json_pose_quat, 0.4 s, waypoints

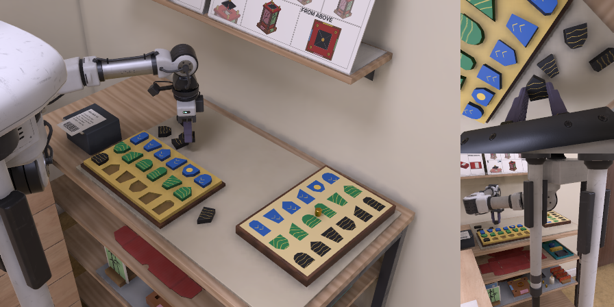R 770 13 870, 1 0 -100, 80 60 1, 33. Base. Camera -192 -720 1722, 68 42 -61, 53 -85 1
{"arm": {"position": [0.770, 0.013, 0.870], "rotation": [0.006, 0.448, 0.894, 0.003], "gripper": 0.033}, "base": [0.000, 0.000, 0.000]}

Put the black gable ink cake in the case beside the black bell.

{"arm": {"position": [0.701, 0.052, 0.871], "rotation": [0.003, 0.781, 0.625, 0.002], "gripper": 0.027}}
